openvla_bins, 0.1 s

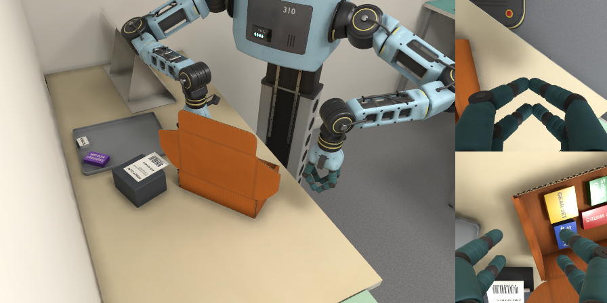R -93 -34 1173, -2 77 64, 72 46 -52, 66, tips 19 -41 131, 19 41 131, -19 41 131, -19 -41 131. L 247 86 1033, -4 76 65, 87 35 -35, 0, tips 18 4 130, 19 -9 131, -19 -5 130, -19 8 130. Base. Camera 858, 3 -76 -65

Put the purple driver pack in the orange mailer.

104 123 134 127 138 136 153 128 128 128 128 128 128 128 128 128 128 128 128 128 128 128 128 128 128 0 128 128 128 128 128 128 128 128 128 128 128 128 128 128 128
